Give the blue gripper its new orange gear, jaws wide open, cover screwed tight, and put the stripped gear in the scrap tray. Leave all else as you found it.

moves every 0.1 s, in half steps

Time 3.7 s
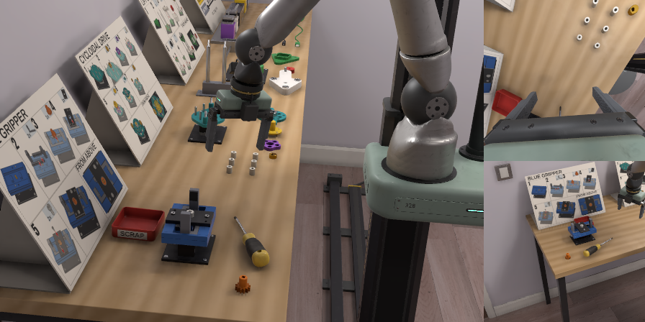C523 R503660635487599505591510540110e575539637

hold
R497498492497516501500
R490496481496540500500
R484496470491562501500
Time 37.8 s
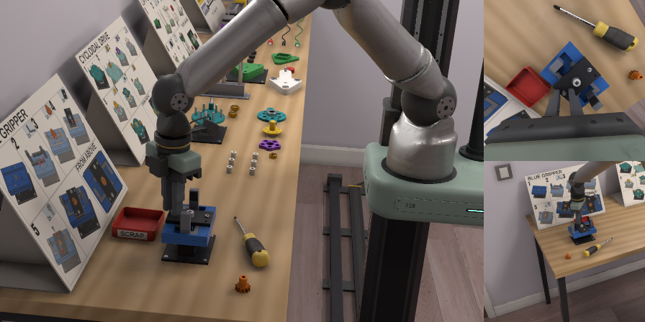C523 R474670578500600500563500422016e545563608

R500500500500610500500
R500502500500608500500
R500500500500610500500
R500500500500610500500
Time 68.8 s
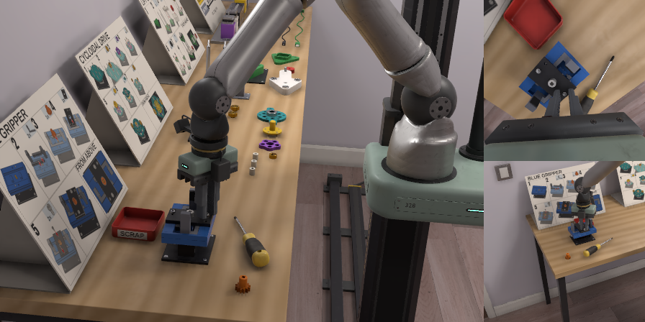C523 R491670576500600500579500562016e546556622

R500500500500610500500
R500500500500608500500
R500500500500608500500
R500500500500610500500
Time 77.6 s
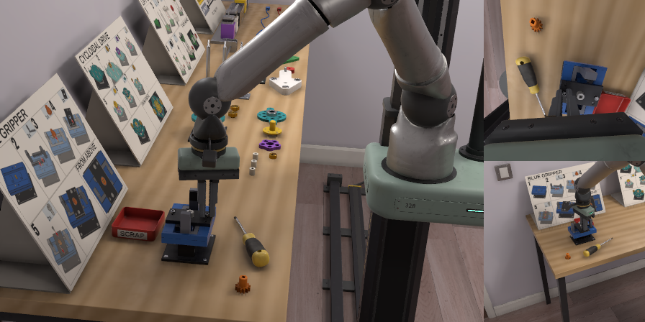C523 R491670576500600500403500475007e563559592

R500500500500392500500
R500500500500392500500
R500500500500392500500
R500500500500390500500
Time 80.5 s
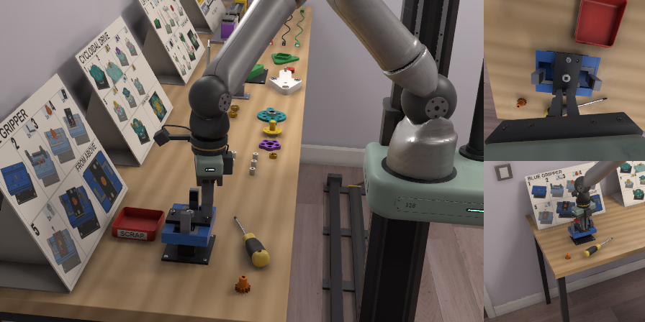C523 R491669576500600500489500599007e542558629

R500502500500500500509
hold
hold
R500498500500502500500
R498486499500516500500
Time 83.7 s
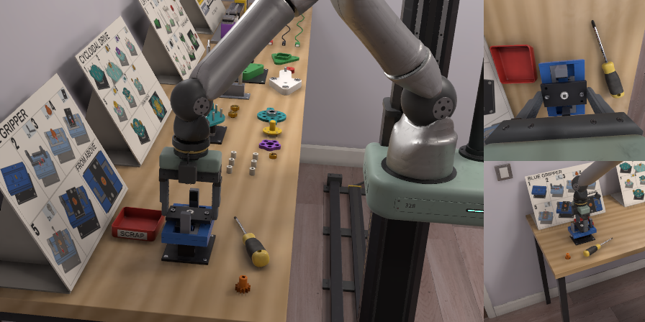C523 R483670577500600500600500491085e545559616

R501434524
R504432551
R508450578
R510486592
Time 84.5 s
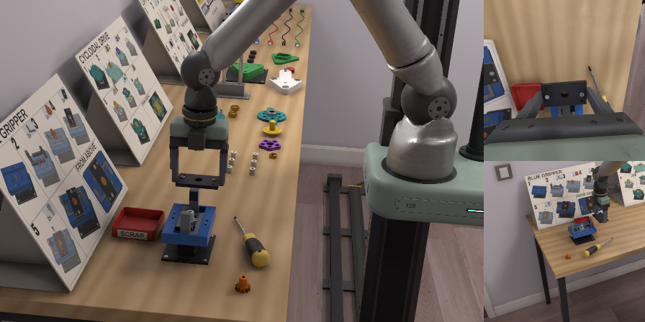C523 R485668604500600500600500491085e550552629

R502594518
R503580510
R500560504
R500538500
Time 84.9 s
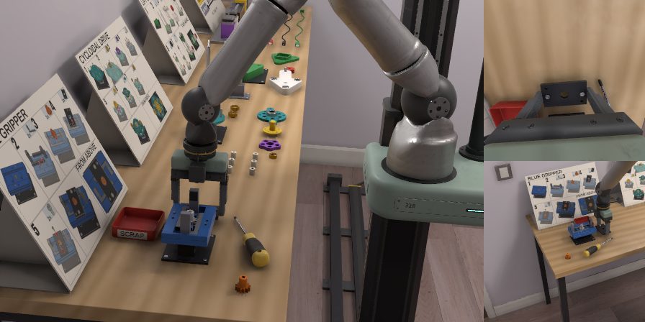C523 R485685607500600500600500491085e541559627

R501522498
R500512500
R500506500
hold
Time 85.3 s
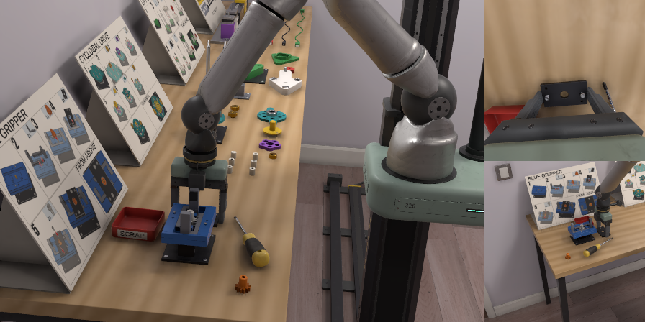C523 R485689607500600500600500491085e540561627

hold
R500502500500500500513
hold
hold
hold
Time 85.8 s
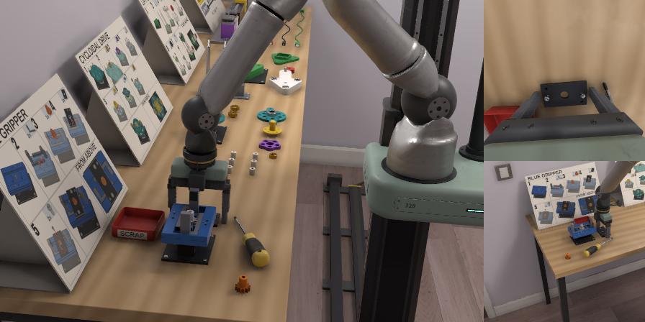C523 R485689607500600500600500491098e540561627

R500484500
R501460498
R500432494501492503500
R498410489500478504500
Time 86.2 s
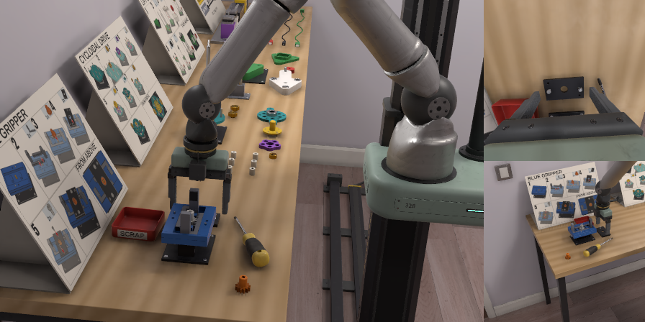C523 R485681606499600500600501493098e544557628

R498406478501462509497
R495418468501444513500
R494434459504430519476
R494448455507424520500
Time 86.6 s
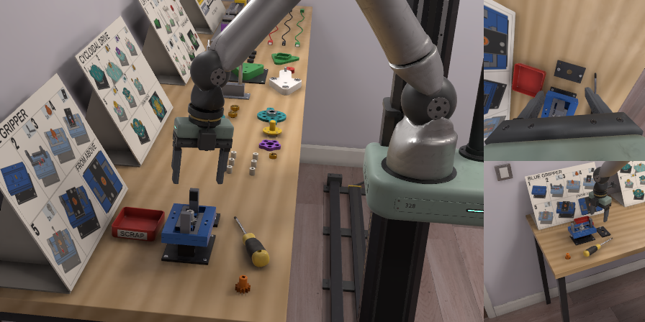C523 R484663600489599499594510533070e555548630

R493464450511420521474
R494476448515418523500
R494486448517416524483
R494496448521416523500
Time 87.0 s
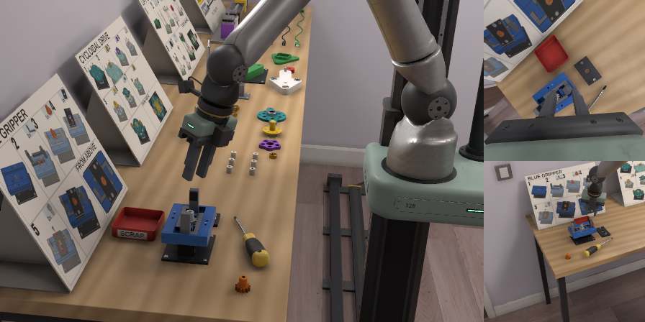C523 R483657588473596498554517583027e560546629

R492512448526418523500
R494530448527422523500e488512470
R494546459523438519500e481516465
R498556478515464512500e480520462
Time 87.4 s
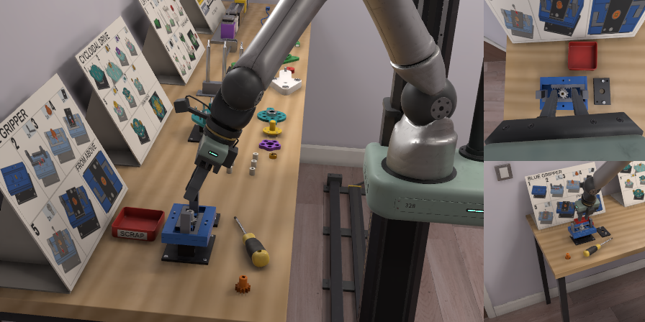C523 R482663578459591497498503600027e558548622

R499554491506486507500
R501540496501496503500
R500522500
hold
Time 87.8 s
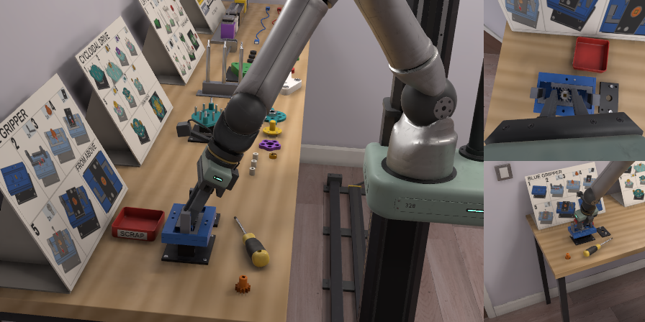C523 R482672577457590497491499600027e555552617

hold
hold
hold
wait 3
R500500500500500500473
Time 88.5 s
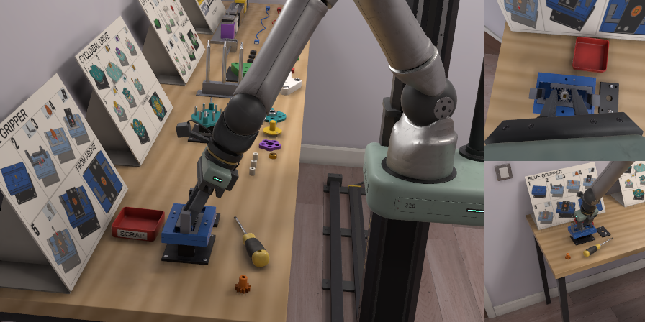C523 R482672577457590496491500600027e555552617

hold
hold
hold
R500492500
R500480500
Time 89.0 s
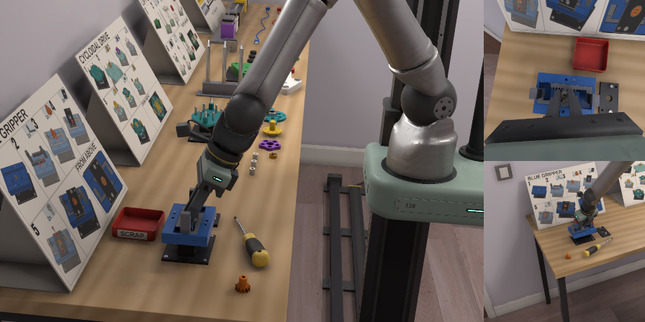C523 R482671577457590496491500600013e555551617

R489466506500502500500
R469458518
R447468531500504500500
R430494542500506500500
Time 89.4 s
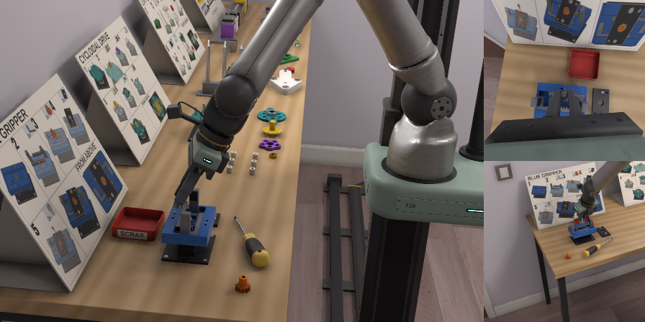C523 R475663580457590497493500600013e554550623

R423518545500508500500
R423532543500508500500
R434536539500506500500
R447540531499504502500
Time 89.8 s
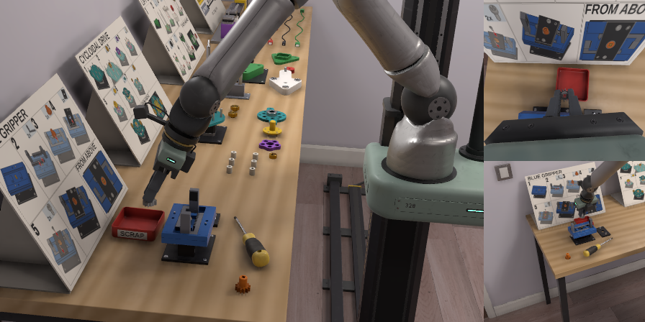C523 R459669590458591500499499600013e543558626

R464536521
R481530510499502502500
R493520506
R497508501
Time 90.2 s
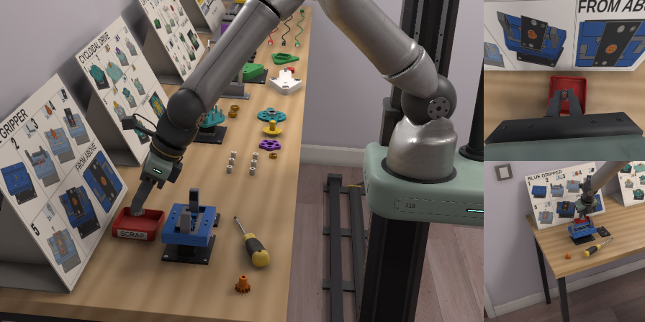C523 R454676593457590500500500600013e538563626

hold
hold
hold
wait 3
R500516500
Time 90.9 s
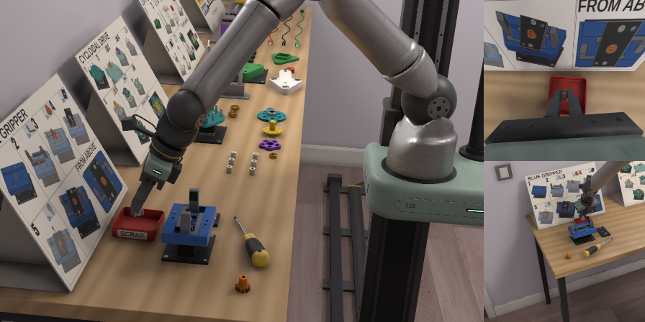C523 R454676593457590500500500600013e538563626

R500530500
R500534500
R500528500
R500522500
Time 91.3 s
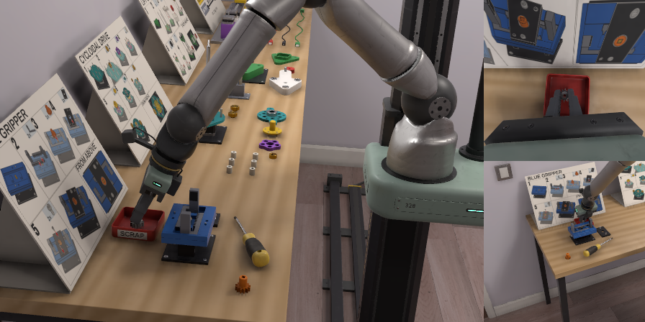C523 R454684593457590500500500600013e536566623

R501514498
R500506500
hold
hold
hold
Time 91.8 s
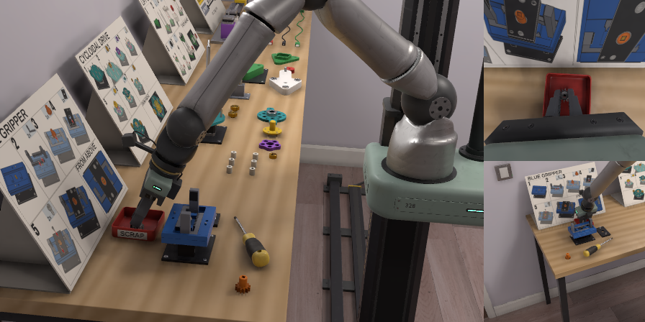C523 R454685593457590500500500600013e535567622

R500502500500500500514
hold
hold
hold
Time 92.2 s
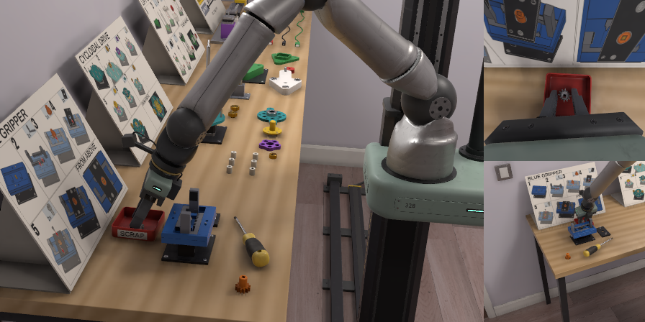C523 R454685593457590500500500600027e535567622

R500484500
R500460500
R508434495500498500500
R520416482500496500500
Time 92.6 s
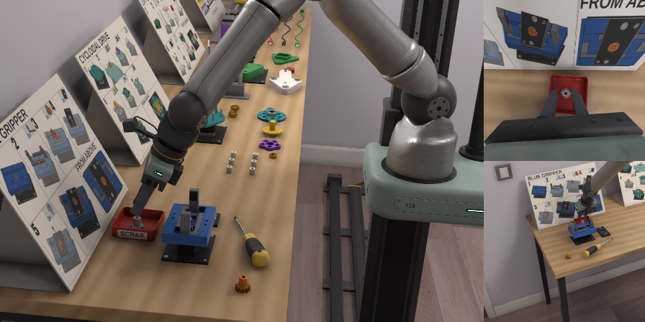C523 R455674592457590499499500600027e538563625

R536416467500494500500
R551430451500490500500
R564448441499488502500
R570464435499488502500
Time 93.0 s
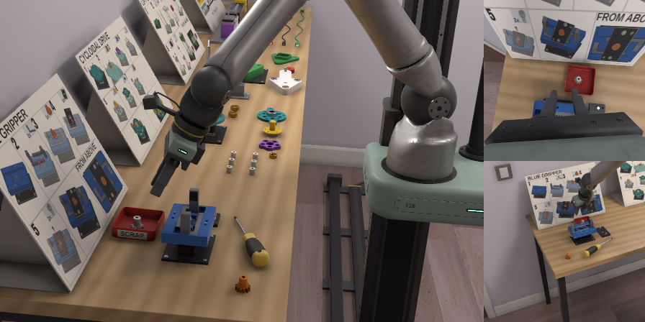C523 R467660581456590496491500600027e550553626

R574478430499486502500
R577490429499486504500
R579500430499486504500
R577508429499486502500
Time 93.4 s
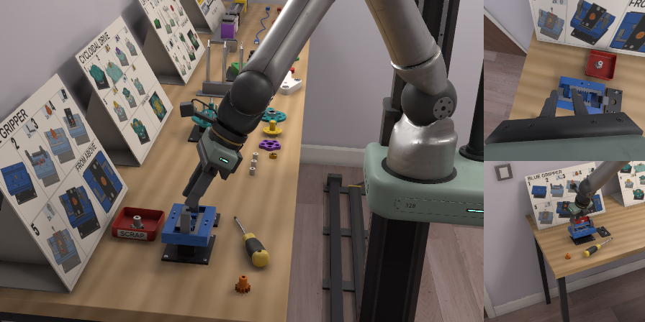C523 R484658565454588490481501598027e559548620

R573516432501486503500
R575526433500486504500
R573538434499486504503
R567550438499488504500e513514445
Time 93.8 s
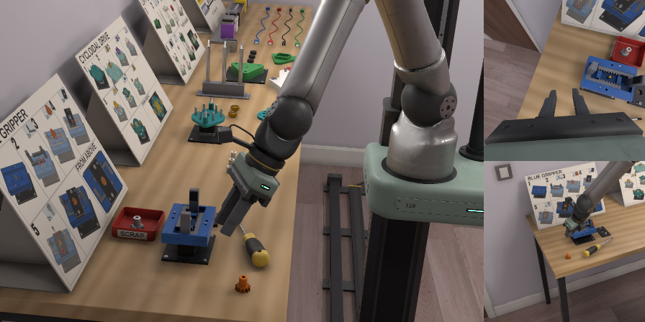C523 R500665550453587485470500596030e566548610

R556558449499490502500e507520443
R540560462499492502500e508524441
R526552478
R513540490500498500500
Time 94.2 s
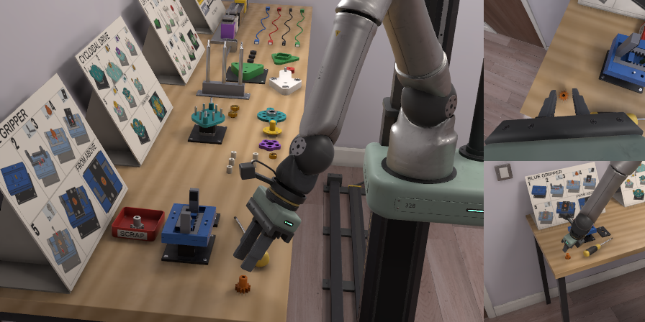C523 R508677543453586483466500594030e567553597

R503524497
hold
hold
hold
hold
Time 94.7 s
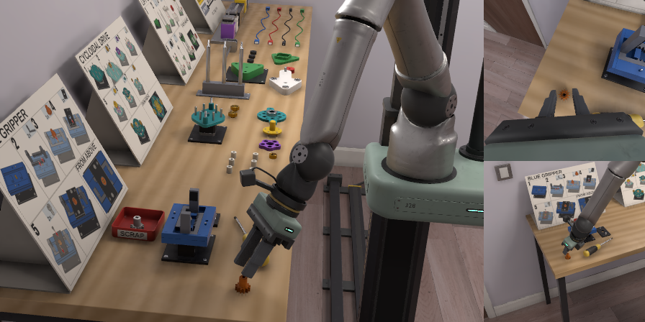C523 R508679543453586483466500594030e567554595

hold
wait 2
R498504499500518500500
R498508499500536500500
R499516497500536500500
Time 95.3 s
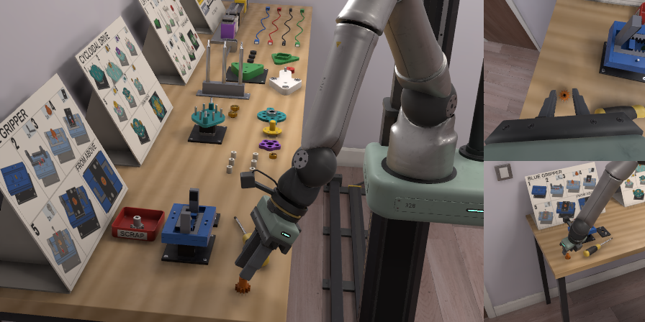C523 R508681543451586491482500598030e566556593

R499522497499526502500
R500526500502514501500
R500522500
R500512500500502500500
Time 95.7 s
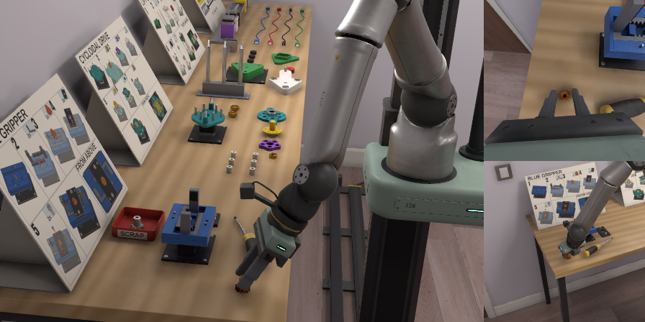C523 R508685543450586496491499600030e565560588

hold
R502500501
hold
R500500500
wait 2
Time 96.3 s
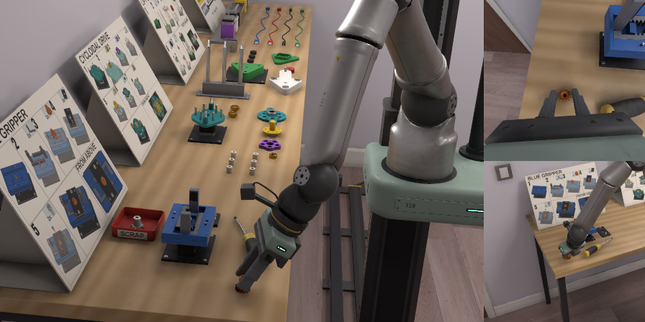C523 R508686543450586496492500600030e566560588

hold
R500500500500500500469
hold
hold
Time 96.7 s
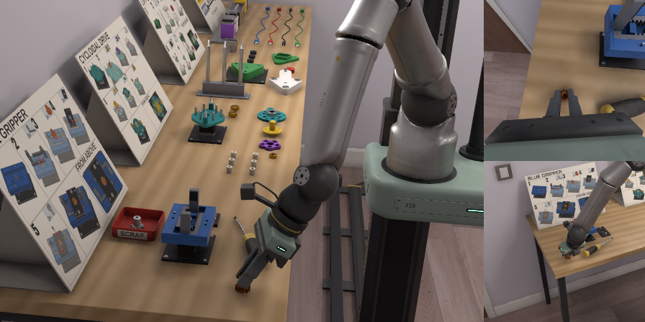C523 R508686543450586496492500600013e566560588

hold
R500490500
R500474500
R495452509500498500500
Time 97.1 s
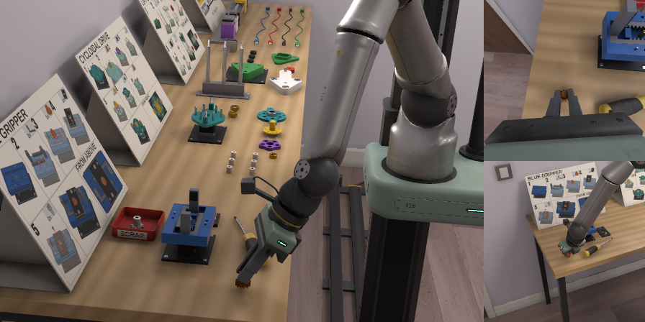C523 R508682543449586496491500600013e566559589

R482432523500494500500
R470422538500492500500
R460426549501492498500
R454436557501490498500
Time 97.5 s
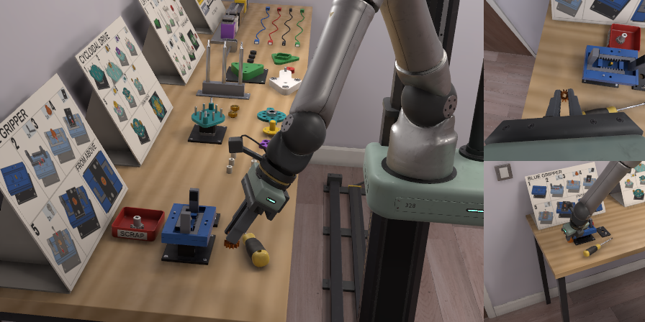C523 R501665552450586493485500599013e567550603

R450444564500488500500
R448454568500486500500
R445464571500486500500
R444484573500486500500
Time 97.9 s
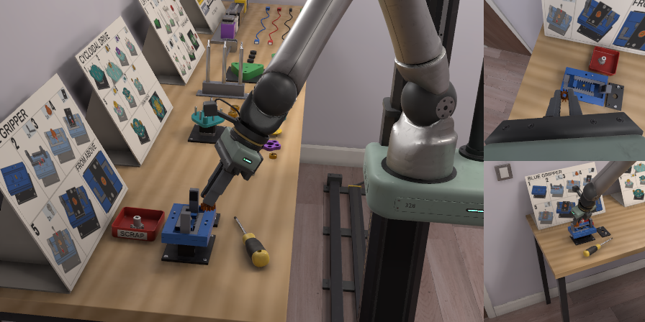C523 R491657565451586488477500597013e567544618

R447510570500486500500
R458532553500490500500
R478544528499494502500
R492540510
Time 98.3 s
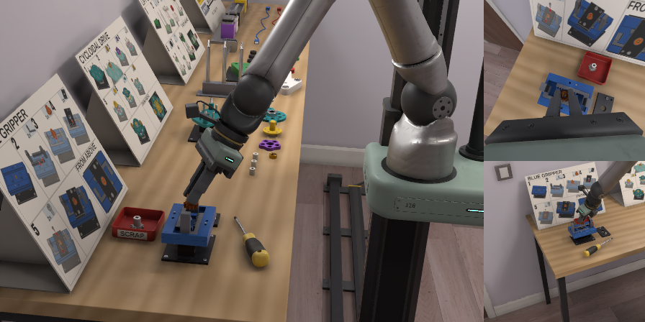C523 R482662576452586484469500595013e561546622

R499528502
R500516500
hold
hold
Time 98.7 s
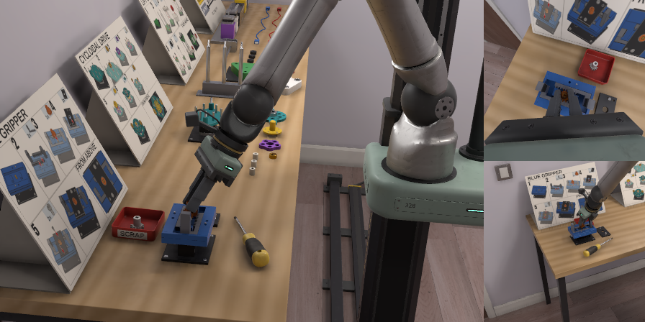C523 R482666577451586484469500595013e560548618

R500500500
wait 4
R500506500
R500514500
R500518500
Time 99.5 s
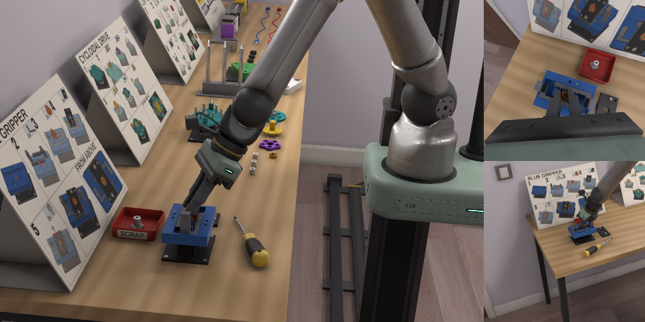C523 R482669576452586484469500595013e560548617

R500516500
R500516500
R500516500
hold
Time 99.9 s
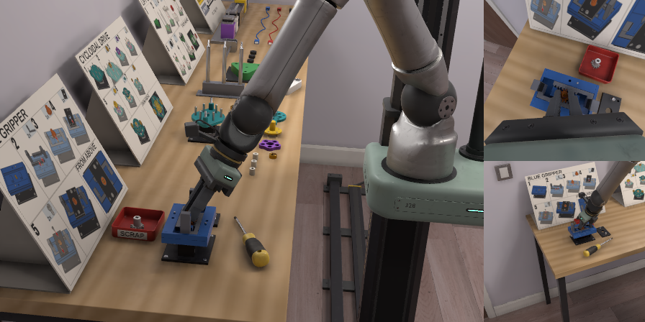C523 R482672576451586484469500595013e560550612

hold
R500502500500500500511
hold
R500496500
